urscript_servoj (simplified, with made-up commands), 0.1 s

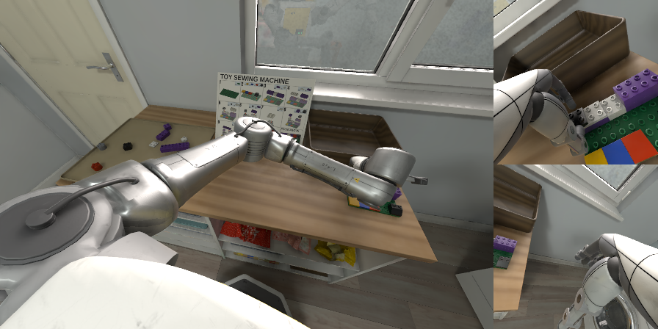R joints 36 125 -37 118 -84 48 -140, 463 -470 248, 0 0 -100, 97 -26 0, 104, tips 9 -10 133, 25 112 135, 7 113 135, -11 113 131. L joints 77 8 -80 91 37 -92 110, 611 -191 41, 2 -10 -99, -99 -16 -1, 19, tips 16 -26 122, 17 -75 124, 7 -48 71, -11 -45 63. Torso joints 637. Base. Head 24 48. Camera 126 29 534, 61 27 -74, 41 -91 0
right: servoj([0.6267, 2.1769, -0.6492, 2.0584, -1.4700, 0.8335, -2.4430])
right: rq_move(0)
right: set_thumb([0.009, -0.010, 0.133])
right: set_index([0.025, 0.112, 0.135])
right: set_middle([0.007, 0.113, 0.135])
right: set_ring([-0.011, 0.113, 0.131])
left: servoj([1.3439, 0.1395, -1.3915, 1.5920, 0.6509, -1.6041, 1.9150])
left: rq_move(208)
left: set_thumb([0.016, -0.026, 0.122])
left: set_index([0.017, -0.075, 0.124])
left: set_middle([0.007, -0.048, 0.071])
left: set_ring([-0.011, -0.045, 0.063])
set_torso([0.637])
set_base([0.000, 0.000, 0.0000])
set_head([0.4180, 0.8372])

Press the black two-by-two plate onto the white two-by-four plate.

left: servoj([1.3595, 0.1409, -1.3751, 1.5993, 0.6650, -1.6245, 1.9061])
left: rq_move(213)
left: set_thumb([0.016, -0.028, 0.122])
left: set_index([0.018, -0.073, 0.124])
left: set_middle([0.007, -0.048, 0.078])
left: set_ring([-0.011, -0.043, 0.070])
set_base([0.000, 0.000, 0.0001])
